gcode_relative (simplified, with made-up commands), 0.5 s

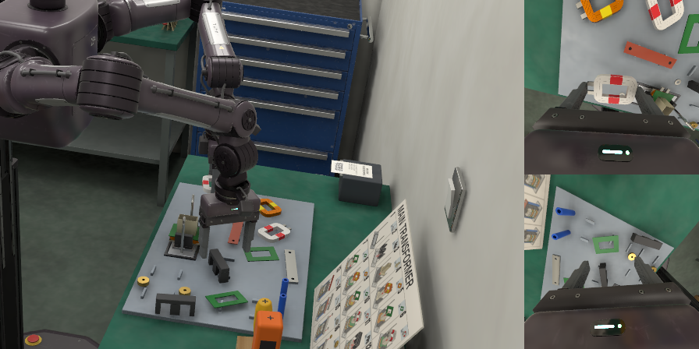R 497 -203 147, 0 0 -100, -86 -50 0, 83. L 416 155 105, 0 0 -100, 23 -97 0, 88. Base. Camera 618 -1462 975, -5 89 -46, 99 11 12

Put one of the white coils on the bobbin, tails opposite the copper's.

T1 G91 G1 X0.3 Y-0.8 Z-0.3
T2 G91 G1 X-24.7 Y-94.2 Z44.3 A0.4 B-0.2 C48.2 S79.7
